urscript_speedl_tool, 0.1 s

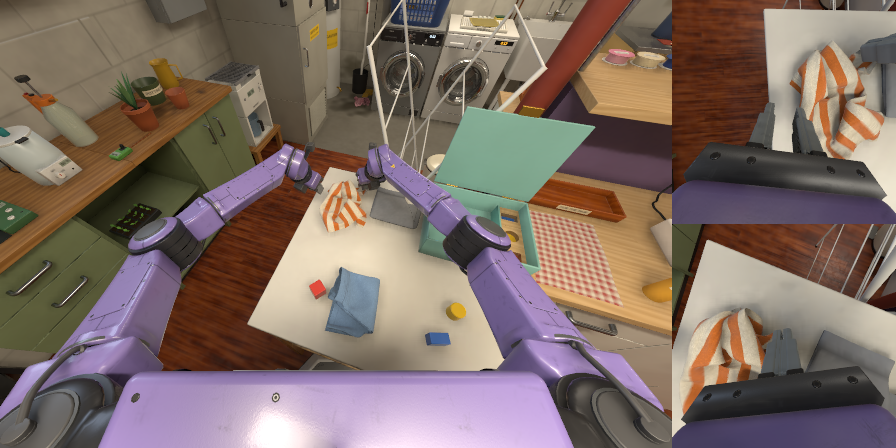R 110 616 610, -10 91 41, 97 0 24, 2. L -72 581 565, 25 88 40, 85 0 -52, 27. Base. Head 0 55. Camera 652, 0 82 57, 100 0 0

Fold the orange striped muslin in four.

speedl(in_tool([-0.006, 0.031, -0.069, 0.00, 0.00, 0.00]), a=5) # right
rq_move(253) # right
speedl(in_tool([0.000, 0.000, 0.000, 0.00, 0.00, 0.00]), a=5) # left
rq_move(180) # left
set_base([0.000, 0.000, 0.00])
set_head([0.00, 0.00])
